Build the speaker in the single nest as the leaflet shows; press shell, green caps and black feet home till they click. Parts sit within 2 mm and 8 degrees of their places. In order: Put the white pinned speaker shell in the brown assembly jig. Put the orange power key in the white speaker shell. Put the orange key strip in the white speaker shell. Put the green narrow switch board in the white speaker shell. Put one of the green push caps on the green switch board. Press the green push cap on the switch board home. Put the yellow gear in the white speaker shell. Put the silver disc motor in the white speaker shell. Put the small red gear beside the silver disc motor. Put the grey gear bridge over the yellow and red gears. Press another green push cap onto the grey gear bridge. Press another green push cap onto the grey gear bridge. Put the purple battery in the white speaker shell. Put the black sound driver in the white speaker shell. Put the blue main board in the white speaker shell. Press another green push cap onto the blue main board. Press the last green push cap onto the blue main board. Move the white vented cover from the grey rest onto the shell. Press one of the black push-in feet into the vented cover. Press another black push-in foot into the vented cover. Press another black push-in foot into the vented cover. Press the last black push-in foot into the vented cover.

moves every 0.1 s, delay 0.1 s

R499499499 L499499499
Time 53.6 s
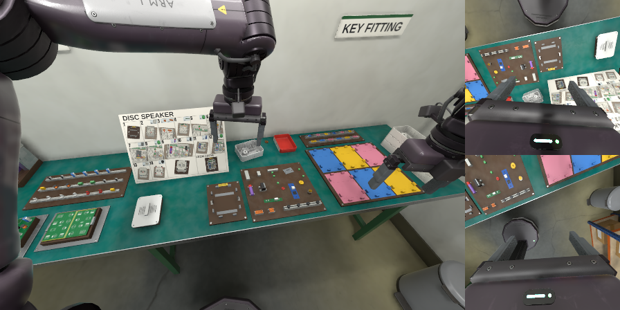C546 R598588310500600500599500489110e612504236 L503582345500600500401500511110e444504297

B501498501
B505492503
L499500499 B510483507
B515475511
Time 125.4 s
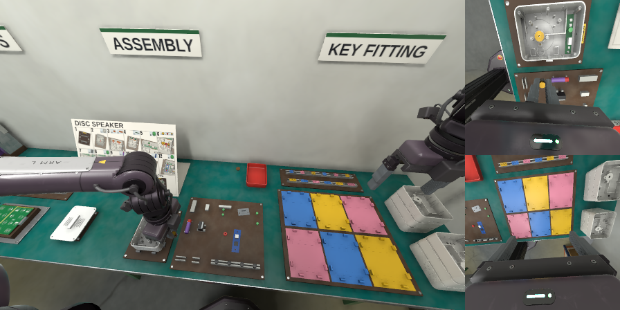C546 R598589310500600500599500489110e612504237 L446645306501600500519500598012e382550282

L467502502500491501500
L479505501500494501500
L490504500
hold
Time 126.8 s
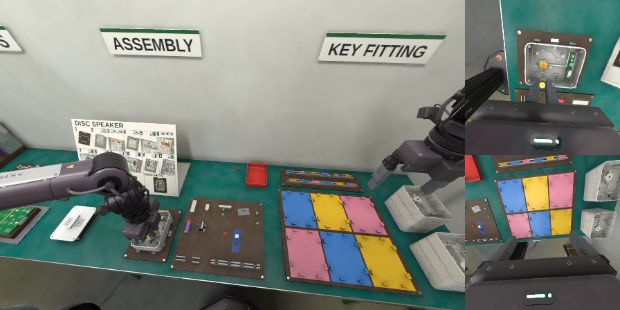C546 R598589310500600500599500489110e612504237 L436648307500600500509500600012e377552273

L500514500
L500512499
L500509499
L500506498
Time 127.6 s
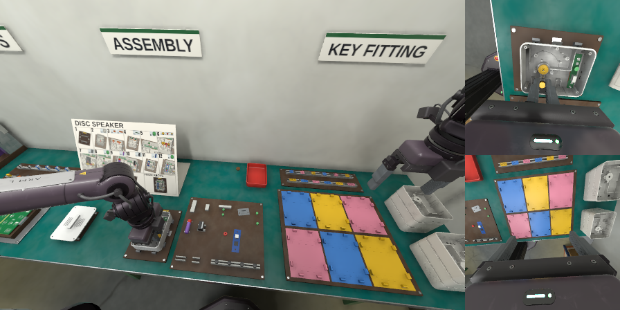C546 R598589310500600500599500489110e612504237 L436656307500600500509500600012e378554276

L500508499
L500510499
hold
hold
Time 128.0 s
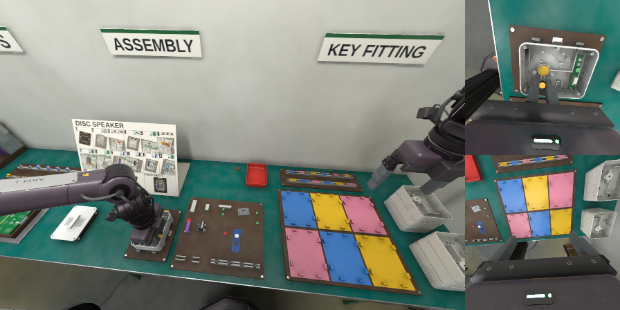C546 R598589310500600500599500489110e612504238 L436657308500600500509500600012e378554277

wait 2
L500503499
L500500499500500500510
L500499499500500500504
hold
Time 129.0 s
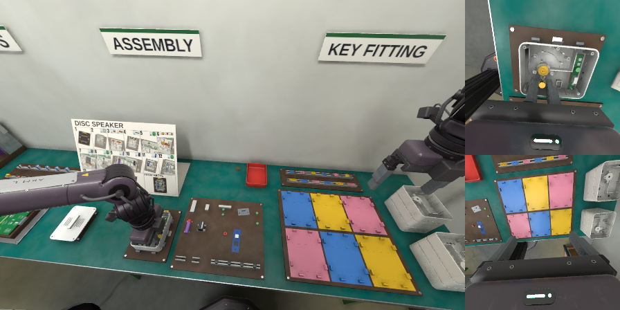C546 R598589310500600500599500489110e612504237 L436657307500600500509500600016e378554276

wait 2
L500495499
L500489499
L500480499
L501475499500500500503
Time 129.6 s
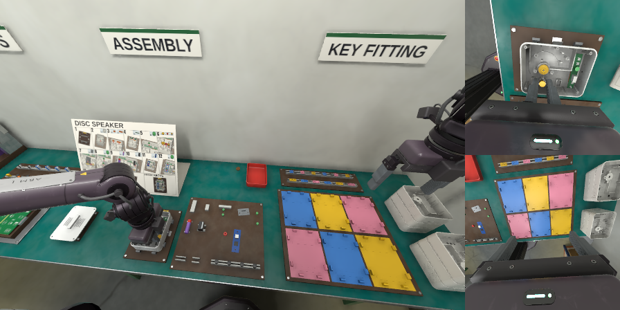C546 R598589310500600500599500489110e612504237 L436655307500600500509500600016e378554275

L511480500
L523489501e513493523
L537496502500500500500e525492539
L548498504
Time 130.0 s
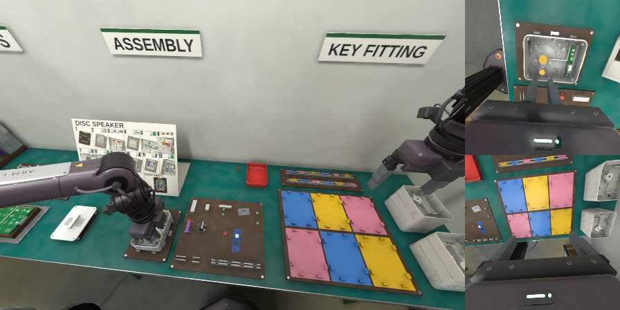C546 R598588310500600500599500489110e612504237 L442647308500600500509500600019e380551279

L555499504
L558500503
L559501502e552501542
L558503502e556502536
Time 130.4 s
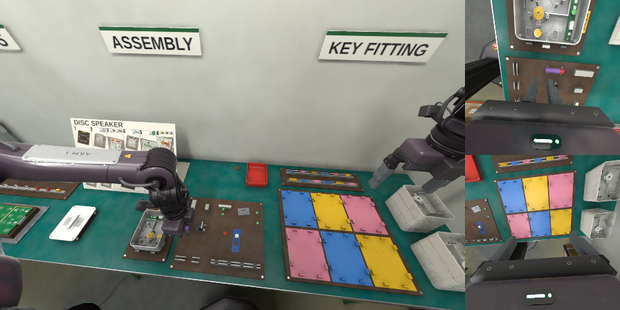C546 R598588310500600500599500489110e612503236 L464646309500600500509500600019e397549299

L553508503e552506528
L545512503e544511520
L532512501e532511513
L520508501e521507506
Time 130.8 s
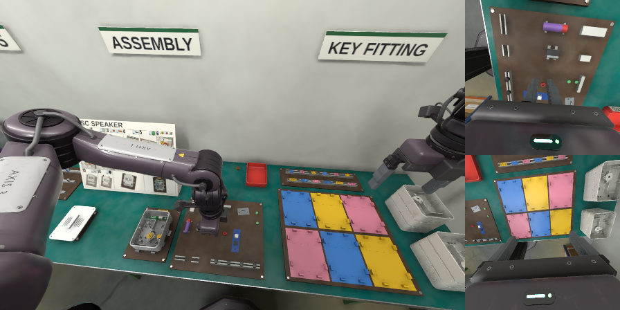C546 R598588310500600500599500489110e611503236 L487650311500600500509500600019e419552311

L508504500e510503503
hold
L499499499
hold
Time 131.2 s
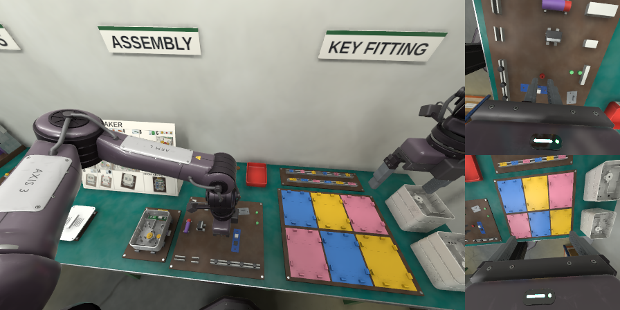C546 R598587310500600500599500489110e611503236 L493651311500600500509500600019e425553313

hold
hold
L498500500
hold
hold
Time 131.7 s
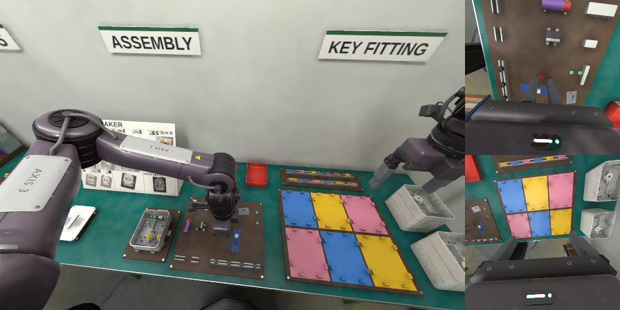C546 R598588310500600500599500489110e611503236 L493651311500600500509500600019e425553313

hold
L499508498
L499516498500500499500
L499518498
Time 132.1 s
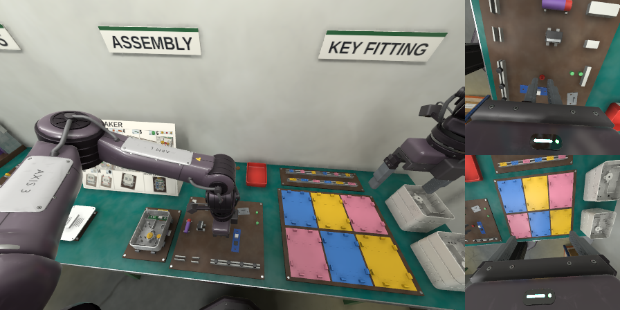C546 R598588310500600500599500489110e611503236 L493654311500600500509500600019e425554313

L498515499
L499509499
L499504499
hold
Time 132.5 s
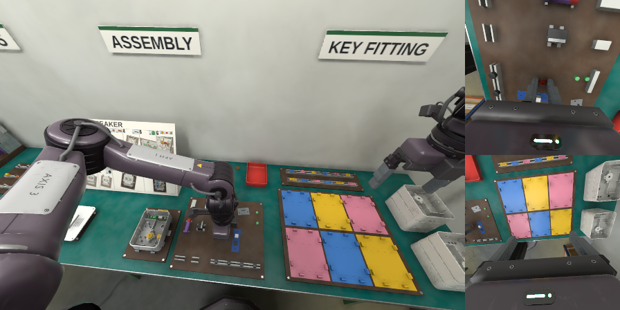C546 R598588310500600500599500489110e611503236 L493659311501600500509500600019e426558313

hold
hold
L499499499500500500487
hold
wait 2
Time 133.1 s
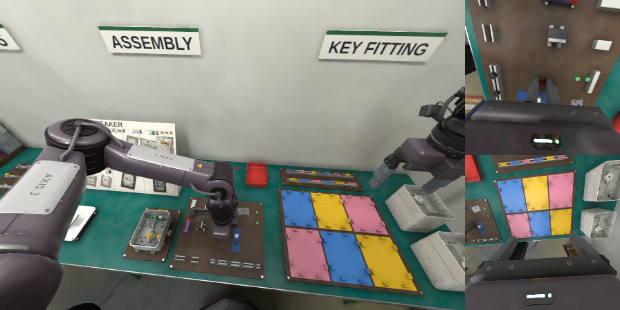C546 R598588310500600500599500489110e611503236 L493659311501600500509500600008e426558313

hold
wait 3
L499494499
L497487499
L487477499
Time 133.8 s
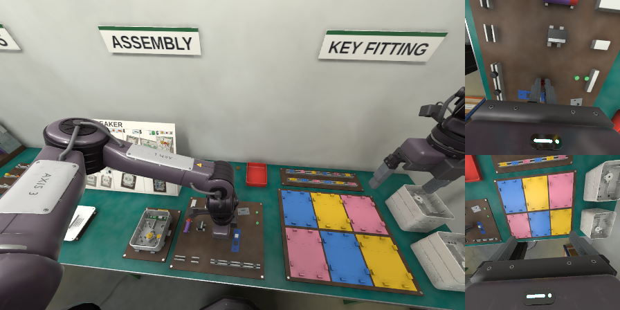C546 R598588310500600500599500489110e611503236 L492658311501600500509500600007e426558313

L475471497
L460475497e461481485
L449484496e454484478
L441493495
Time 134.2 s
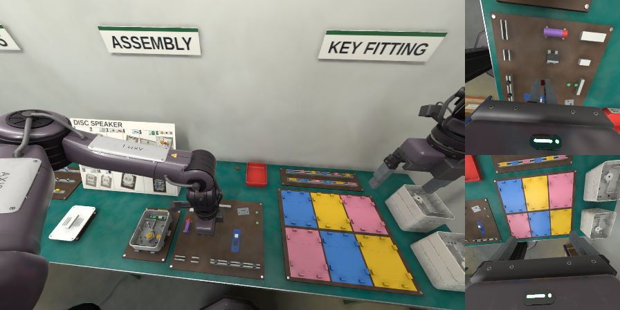C546 R598588310500600500599500489110e611503236 L476647310501600500509500600007e408549306

L439498495
L438500495500500501500
L439500496
L444500496
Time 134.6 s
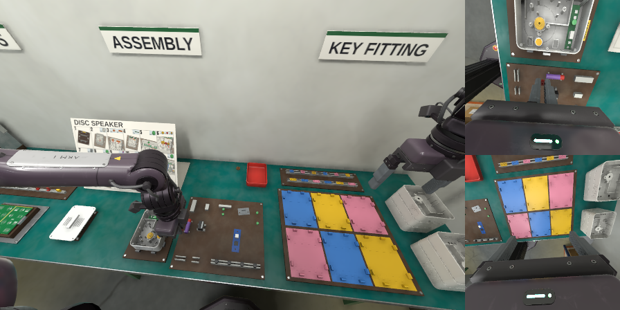C546 R598588310500600500599500489110e612503236 L453647309501600500509500600007e390549293

L452501495
L465503497
L477504498
L489503499
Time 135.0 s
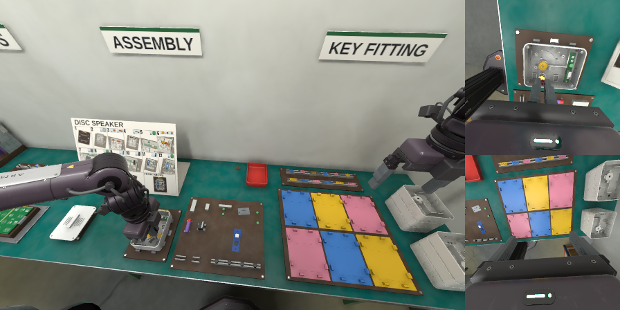C546 R598588310500600500599500489110e612503237 L435648308501600500509500600007e377552273

hold
hold
hold
hold
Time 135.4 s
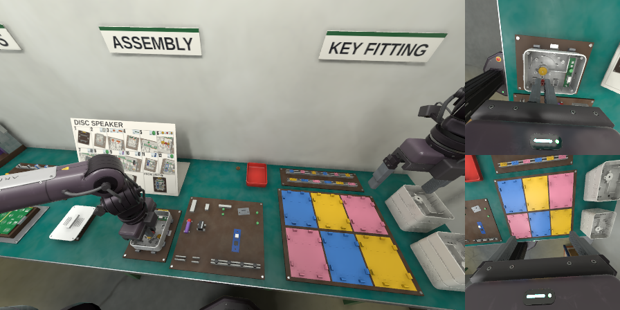C546 R598588310500600500599500489110e612503237 L433648307500600500509500600007e375552270

hold
hold
L501499499
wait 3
L500506499
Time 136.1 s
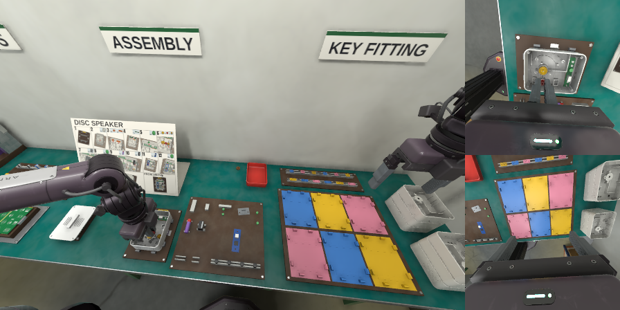C546 R598588310500600500599500489110e612503237 L433648307500600500509500600007e375552271

L500512499
L500511499
L500506500e503499505
L500504499e503497504
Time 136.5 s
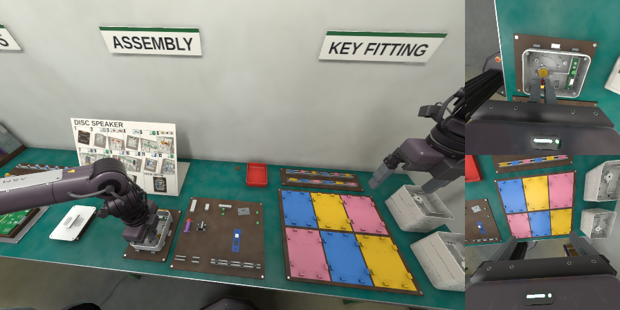C546 R598588310500600500599500489110e612503237 L433652307500600500509500600007e376553272

L500504499
L500505499
L500504499
L500503499
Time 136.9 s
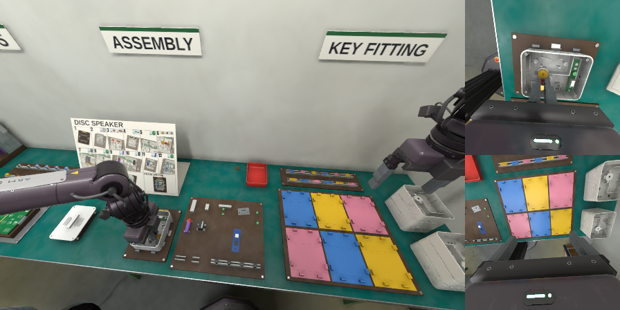C546 R598588310500600500599500489110e612503237 L433654307500600500509500600007e377553273

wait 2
L500500499500500500504
hold
L500499499
hold
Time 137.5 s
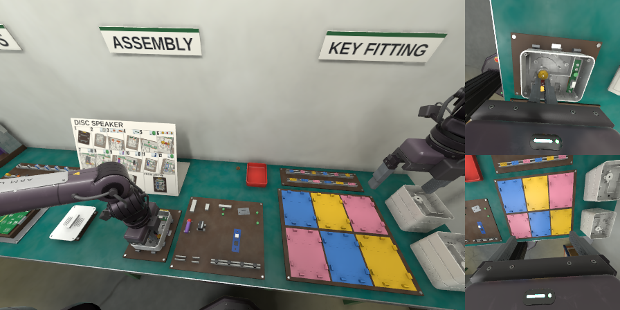C546 R598588310500600500599500489110e612503237 L433655307500600500509500600007e377553273

hold
hold
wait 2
L500496499
L500491499
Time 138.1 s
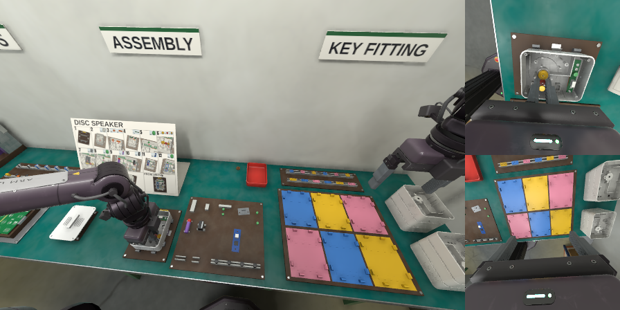C546 R598588310500600500599500489110e612503237 L433655307500600500509500600011e377553273

L500484499
L502480500500500500505
L510484503500499500500
L521491506500498500500
